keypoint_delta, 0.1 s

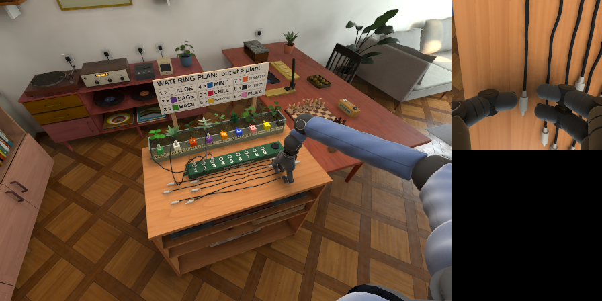R 294 891 656, 1 100 7, -31 -6 95, 23, tips 0 -23 158, 15 22 160, -15 22 160. Base. Camera 920, 0 73 68, 100 0 0

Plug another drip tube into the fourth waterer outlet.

R501504500501500496498499504t500500500i500500500m500500500 B500500500
